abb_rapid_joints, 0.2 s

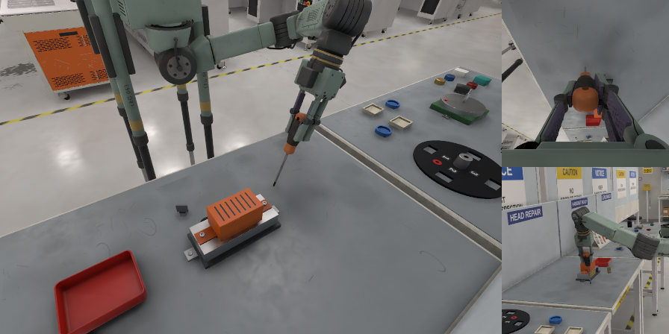R joints -80 99 69 105 59 95 -121, 648 121 159, 4 -34 -94, 100 -1 5, 31. Torso joints 604. Base. Camera 1000 -266 499, -60 44 -67, 56 83 4
MoveAbsJ [-79.6,99.3,69.1,104.6,58.9,94.9,-121.1], vmax, fine, tool0;
g_MoveTo 30.6;
Set_torso [603.8];
Set_base [0.0,0.0,0.0];

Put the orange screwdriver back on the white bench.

MoveAbsJ [-81.3,97.0,70.5,103.2,61.1,95.7,-117.2], vmax, fine, tool0;
g_MoveTo 0.0;
Set_base [-0.2,0.0,0.0];
